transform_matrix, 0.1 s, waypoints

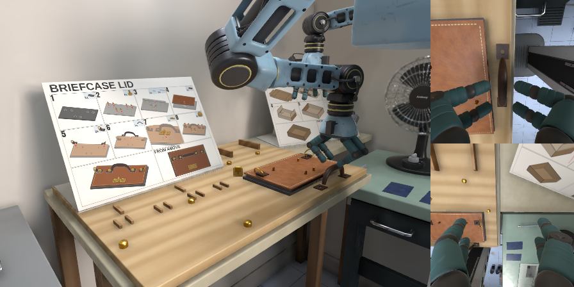R 394 -240 219, 0 1 -100, 1 -100 -1, 112, tips 19 -66 131, 19 66 131, -19 66 131, -19 -66 131. L 196 -46 61, 0 0 -100, -100 4 0, 30, tips 19 23 109, 19 -23 109, -19 -23 109, -19 23 109. Base. Camera -135 660 314, 72 -64 -26, -67 -74 -1
right matrix: 1.000 0.010 0.002 0.394 0.010 -1.000 0.014 -0.240 0.002 -0.014 -1.000 0.219; gripper: 0.112; thumb: 0.019 -0.066 0.131; index: 0.019 0.066 0.131; middle: -0.019 0.066 0.131; ring: -0.019 -0.066 0.131
left matrix: -0.040 -0.999 0.000 0.196 -0.999 0.040 0.002 -0.046 -0.002 0.000 -1.000 0.061; gripper: 0.030; thumb: 0.019 0.023 0.109; index: 0.019 -0.023 0.109; middle: -0.019 -0.023 0.109; ring: -0.019 0.023 0.109
base: 0.000 0.000 0.000

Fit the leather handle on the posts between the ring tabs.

right matrix: 1.000 0.009 0.003 0.394 0.009 -1.000 0.017 -0.240 0.003 -0.017 -1.000 0.219; thumb: 0.019 -0.067 0.131; ring: -0.019 -0.067 0.131
left matrix: -0.038 -0.999 -0.001 0.196 -0.999 0.038 0.001 -0.046 -0.001 0.001 -1.000 0.053; gripper: 0.024; thumb: 0.019 0.018 0.109; index: 0.019 -0.018 0.109; middle: -0.019 -0.018 0.109; ring: -0.019 0.018 0.109
base: 0.000 -0.001 0.000
